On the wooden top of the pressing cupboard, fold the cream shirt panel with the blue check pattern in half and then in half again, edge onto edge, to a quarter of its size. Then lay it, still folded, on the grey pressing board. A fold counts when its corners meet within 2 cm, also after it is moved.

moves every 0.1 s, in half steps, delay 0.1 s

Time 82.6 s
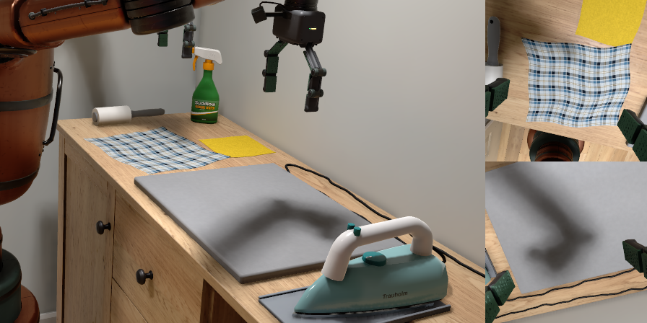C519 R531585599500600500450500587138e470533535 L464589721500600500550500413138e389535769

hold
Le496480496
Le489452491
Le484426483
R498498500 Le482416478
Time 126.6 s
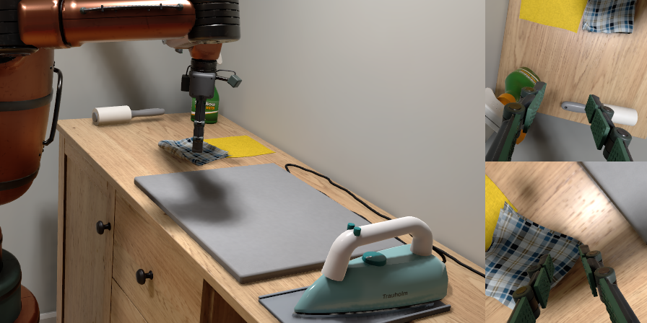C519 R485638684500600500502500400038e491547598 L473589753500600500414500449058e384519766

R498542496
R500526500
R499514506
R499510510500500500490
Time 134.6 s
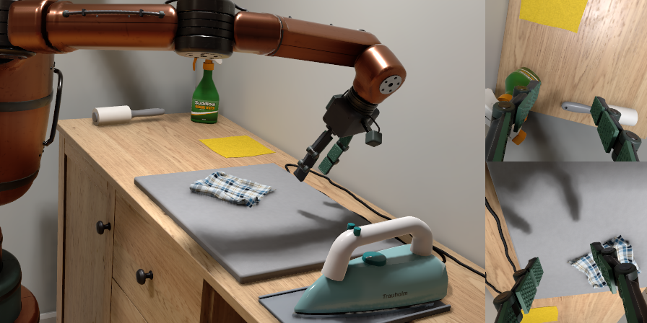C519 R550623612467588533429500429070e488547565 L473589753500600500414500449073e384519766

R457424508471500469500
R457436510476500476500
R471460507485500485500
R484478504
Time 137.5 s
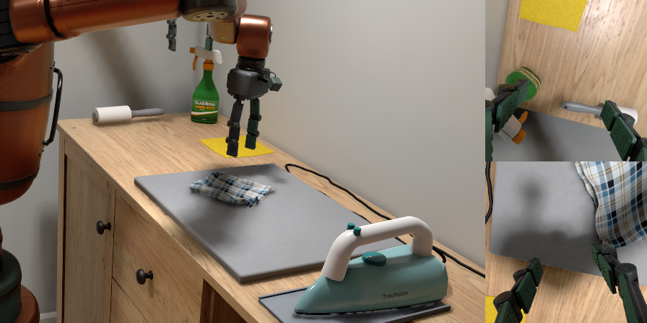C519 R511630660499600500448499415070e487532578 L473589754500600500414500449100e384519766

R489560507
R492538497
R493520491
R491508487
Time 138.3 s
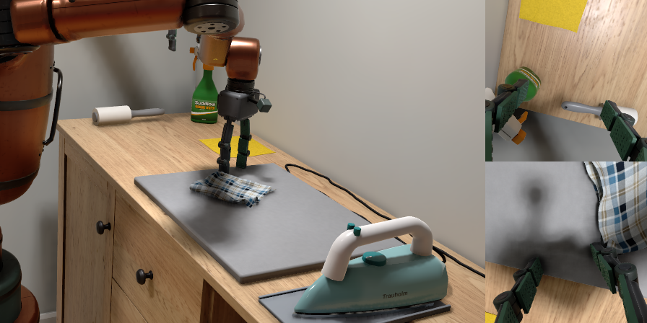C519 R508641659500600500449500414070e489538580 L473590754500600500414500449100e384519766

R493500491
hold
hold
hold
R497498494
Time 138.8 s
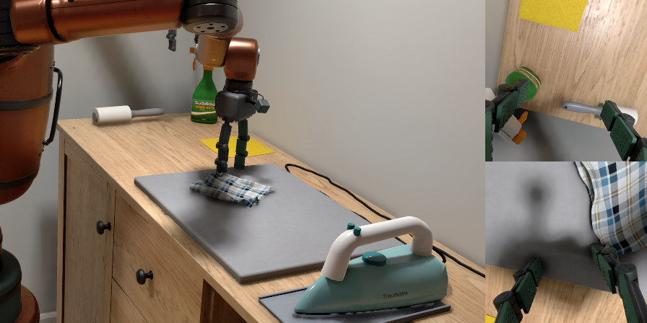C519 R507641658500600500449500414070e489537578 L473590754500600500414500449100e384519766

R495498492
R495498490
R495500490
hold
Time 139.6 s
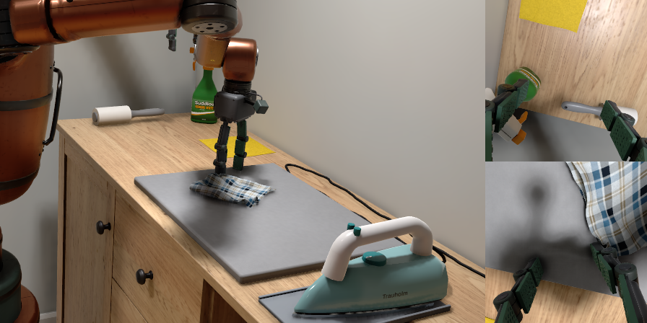C519 R506641656500600500449500414070e488537576 L473589754500600500414500449100e384519766

R512456521e498480516
R512424521e491460511
R510398519
R508382515
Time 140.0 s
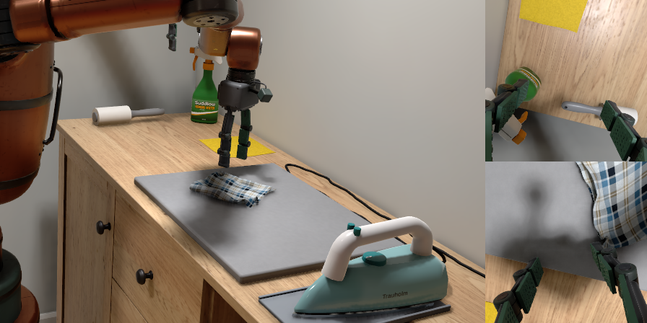C519 R508633660500600501449500414070e488534578 L473590754500600500414500449100e384519766

R507382511
R505398508
R500422504e488466501
R500454502
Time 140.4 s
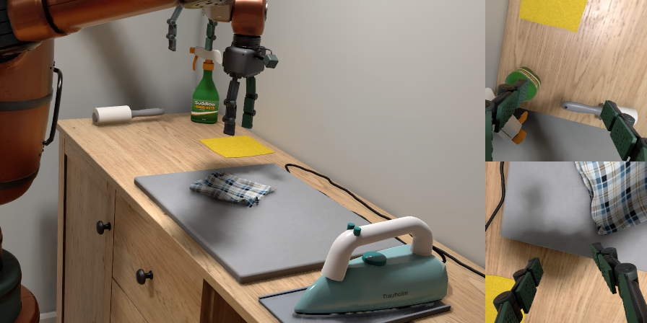C519 R509614662500600501449501414070e485527578 L473589754500600500414500449100e384519766

hold
R500494500498500500500
hold
hold
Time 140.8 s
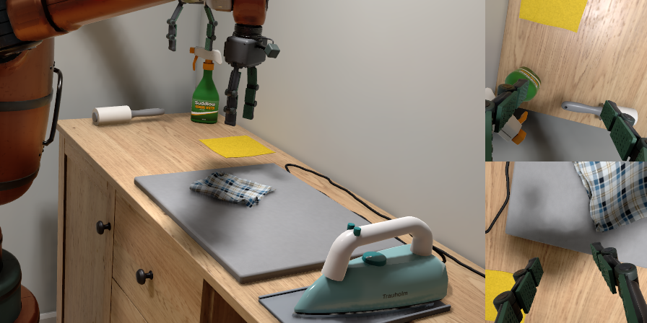C519 R509610662500600500449500414070e484524578 L473590754500600500414500449100e384519766

hold
hold
hold
hold
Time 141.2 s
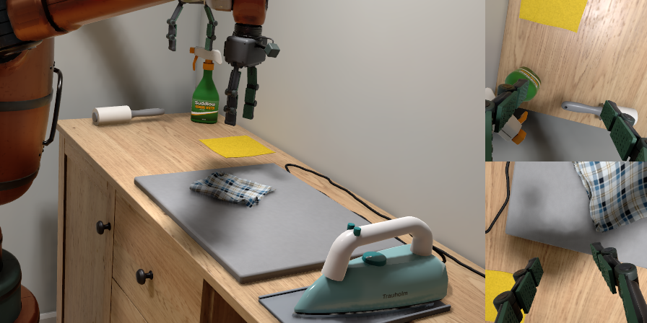C519 R509610662500600500449500414070e484524578 L473589754500600500414500449100e384519766

hold
hold
hold
hold
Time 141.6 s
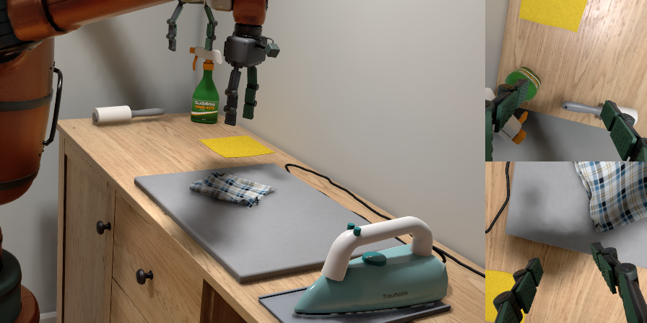C519 R509610662500600500449500414070e484524578 L473589754500600500414500449100e384519766

done
